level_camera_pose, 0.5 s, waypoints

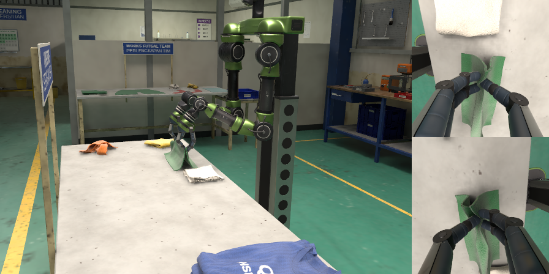R -155 533 2174, 0 100 -1, 96 0 27, 0, tips 0 -8 144, 12 5 146, -12 7 146. L -93 531 1953, 0 100 0, -96 0 -27, 0, tips 0 8 143, 12 -8 146, -12 -7 144. Base. Camera 1441, 0 23 97, 100 -1 0
R461633793500600499596500527000t500500500i500500500m500500500 L477633738500600500404500473000t500500500i500500500m500500500 B500500500

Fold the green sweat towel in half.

R468618796506600501595494530000t500525486i500481491m500480490 L486618741506600502405506470000t500478487i500520490m500515492
